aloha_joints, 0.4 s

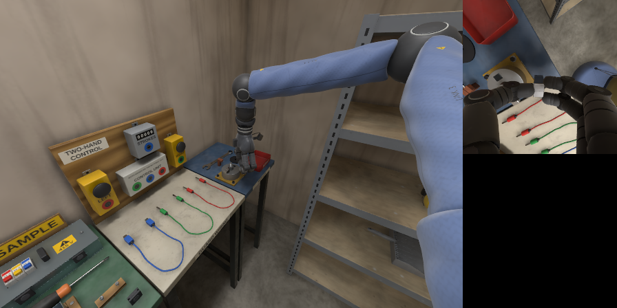R joints 119 36 -120 103 -73 19 -34, 775 -231 98, 0 0 -100, -99 -12 0, 11, tips 0 -19 158, 15 14 160, -15 14 159. Torso joints 594. Base. Head -13 31. Camera 143 -26 582, 83 -20 -53, -23 -97 0
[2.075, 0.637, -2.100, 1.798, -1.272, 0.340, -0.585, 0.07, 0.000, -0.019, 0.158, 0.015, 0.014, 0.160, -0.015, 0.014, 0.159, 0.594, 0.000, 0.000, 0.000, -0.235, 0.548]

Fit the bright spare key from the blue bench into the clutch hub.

[2.007, 0.611, -2.028, 1.676, -1.343, 0.323, 0.204, 0.00, 0.000, -0.002, 0.147, 0.015, -0.001, 0.151, -0.015, -0.001, 0.151, 0.594, 0.000, 0.000, 0.000, -0.233, 0.545]
